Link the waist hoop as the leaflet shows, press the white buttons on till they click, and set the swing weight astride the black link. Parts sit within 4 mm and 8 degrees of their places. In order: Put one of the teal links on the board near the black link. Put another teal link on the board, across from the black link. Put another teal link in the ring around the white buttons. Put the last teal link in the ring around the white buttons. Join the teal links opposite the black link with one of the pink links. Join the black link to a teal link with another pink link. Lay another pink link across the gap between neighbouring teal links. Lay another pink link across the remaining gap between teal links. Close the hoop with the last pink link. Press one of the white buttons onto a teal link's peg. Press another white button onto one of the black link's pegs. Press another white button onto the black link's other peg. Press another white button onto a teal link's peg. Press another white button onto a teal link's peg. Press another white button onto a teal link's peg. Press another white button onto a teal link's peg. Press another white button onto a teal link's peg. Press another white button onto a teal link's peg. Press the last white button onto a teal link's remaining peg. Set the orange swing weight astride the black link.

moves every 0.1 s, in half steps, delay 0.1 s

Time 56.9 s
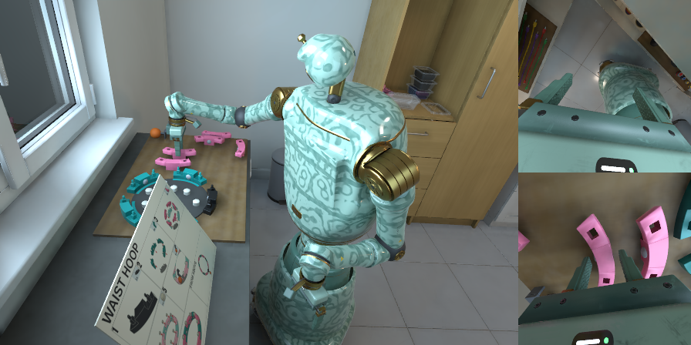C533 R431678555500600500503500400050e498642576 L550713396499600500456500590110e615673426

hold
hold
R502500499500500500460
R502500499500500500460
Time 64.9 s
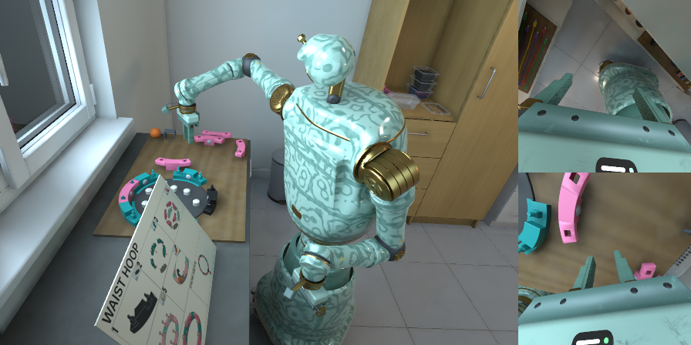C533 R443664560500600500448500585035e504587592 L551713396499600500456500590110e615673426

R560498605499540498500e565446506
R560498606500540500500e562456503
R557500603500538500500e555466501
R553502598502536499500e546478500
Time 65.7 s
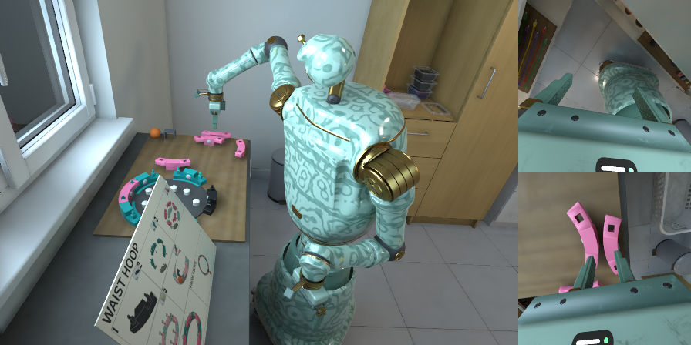C533 R466666601499600500497500600035e527572593 L551713396499600500456500590110e615673426

R501514504502502499500
R500508500
R502504499
hold
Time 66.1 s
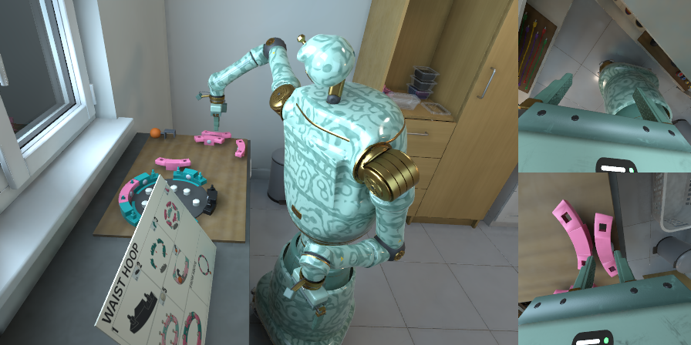C533 R467669603500600500500500600035e526573594 L550713396499600500456500590110e615673426

hold
hold
hold
R509500501500494500504
R520504502500488500500
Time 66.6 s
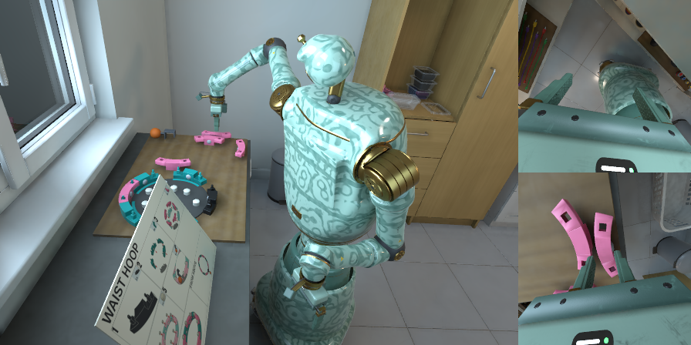C533 R468670603500600500499500600036e526573594 L550713396499600500456500590110e615673426

R528516501500480500500
R530530503500476500500
R520534502500484500500
R508530499
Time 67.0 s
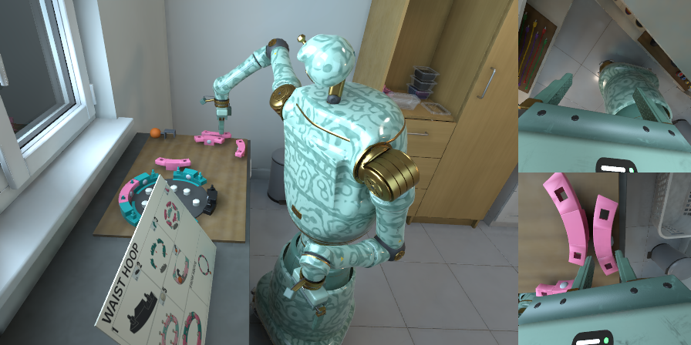C533 R473675603500600500485500599039e528574594 L550713396499600500456500590110e615673426

R503520501
R500512500
R500506500
hold
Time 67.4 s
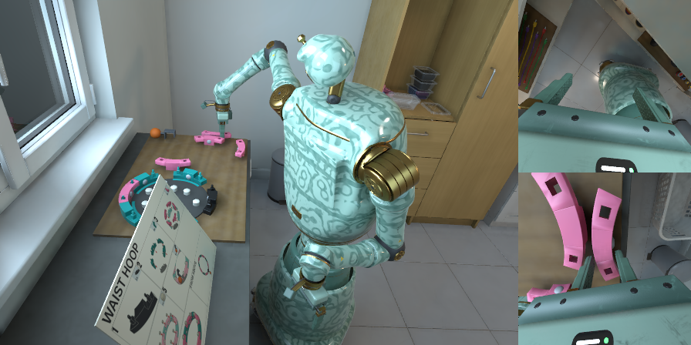C533 R474679603500600500484500599039e527576595 L550713396499600500456500590110e615673426

hold
R502498499500500500461
hold
R500500500
hold
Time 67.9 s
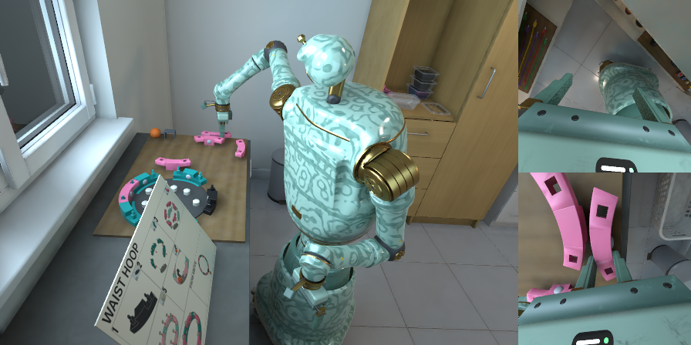C533 R474679603500600500484500599029e527576595 L550713396499600500456500590110e615673426

hold
hold
R500486500
R500470500
R502444499
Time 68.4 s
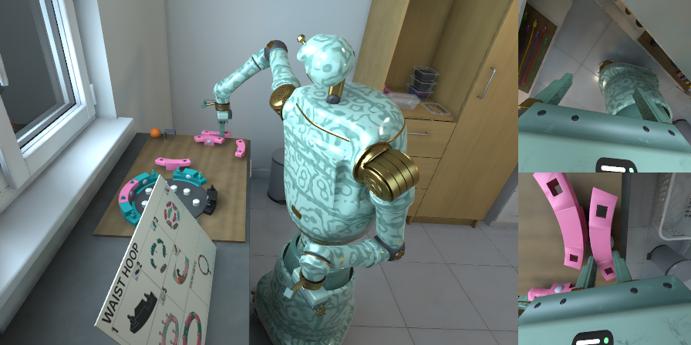C533 R474677603500600500484500599029e527576595 L550713396499600500456500590110e615673426

R500424494500494500500
R498418467500476500500e535470491
R494428437498454501500e531476492
R490454413498440501500e513488494
